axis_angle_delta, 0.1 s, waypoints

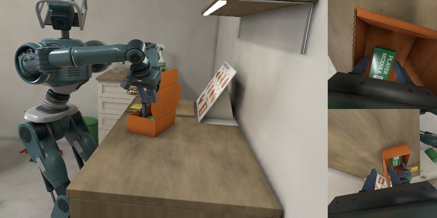R 597 -191 187, -1 52 -85, -100 -1 0, 34. L 516 11 38, 0 0 -100, 100 2 0, 69. Base. Camera 1063 -1116 449, -38 88 -28, 91 41 5

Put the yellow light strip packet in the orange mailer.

right position: 0.0 0.1 0.0; rotation: -0.93 0.34 0.16 0.3
left position: 0.0 0.0 5.0; rotation: 1.00 0.01 0.03 0.4
base: 0.0 0.1 0.0
